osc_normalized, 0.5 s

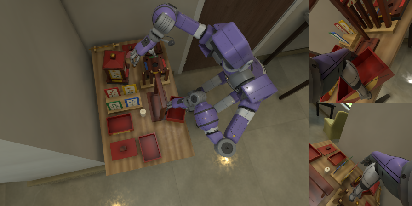R 537 -195 1145, 0 0 -100, 100 0 0, 96, tips 15 -12 123, 21 106 124, 4 106 125, -13 107 122. L 418 39 838, 1 19 -98, -76 64 12, 96, tips 15 14 121, 21 -112 119, 4 -108 125, -12 -108 120. Base. Camera 742 313 1997, -17 -30 -94, -91 42 3

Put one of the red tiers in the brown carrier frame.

[0.000, 0.000, 0.000, 0.000, 0.000, 0.000, -1.00, 0.000, 0.000, 0.000, 0.000, 0.000, 0.000, 0.000, 0.000, 0.000, 0.000, 0.000, 0.000, -0.046, -0.316, -0.064, -0.088, -0.234, 0.487, -0.96, 0.000, 0.000, 0.000, 0.000, 0.000, 0.000, 0.000, 0.000, 0.000, 0.000, 0.000, 0.000, 0.000, 0.000, 0.000]
